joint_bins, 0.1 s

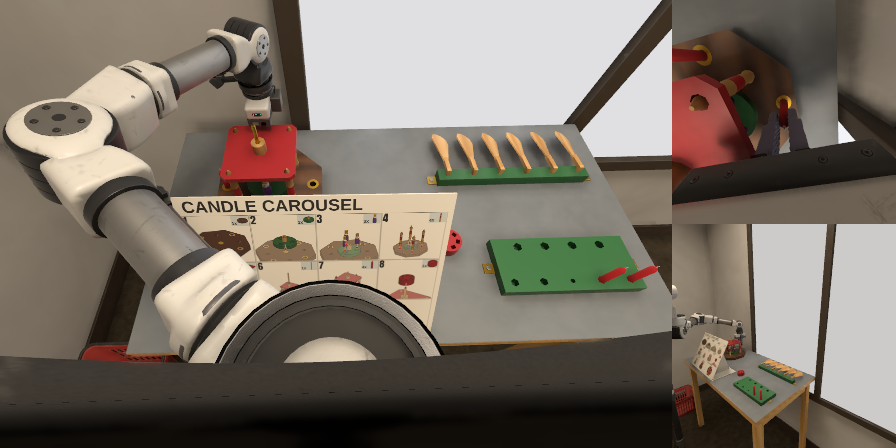R joints -53 97 104 82 82 77 -117, 814 141 94, 1 1 -100, 100 0 1, 13. Torso joints 658. Base. Head -2 60. Camera 237 -2 653, 50 -2 -87, -3 -100 0

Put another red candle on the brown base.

129 127 129 127 129 127 128 0 128 128 128 128 128 128
